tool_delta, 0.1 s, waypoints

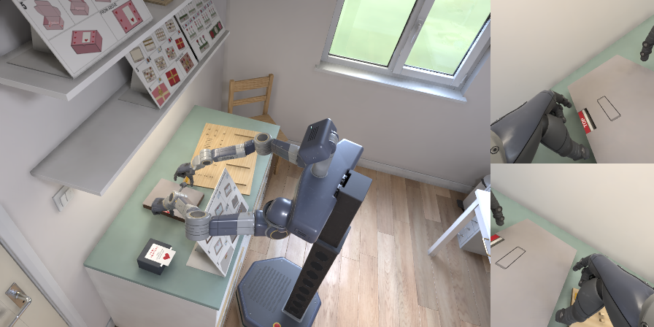R -213 1367 1196, -5 99 -11, -94 -1 34, 57, tips 15 -2 124, 16 97 126, 6 43 74, -10 40 66, -21 39 60. L -287 1369 991, 3 99 12, 94 1 -34, 58, tips 16 3 125, 15 -96 126, 6 -43 75, -10 -40 66, -22 -40 59. Base. Camera 1422, 7 70 71, 100 -9 0

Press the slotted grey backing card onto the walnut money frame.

R500499501500500501501t500499501i500499500m500500500r500500499l501500500 L501501500500499500501t500500500i500500500m500500499r500500500l500500499 B500500500
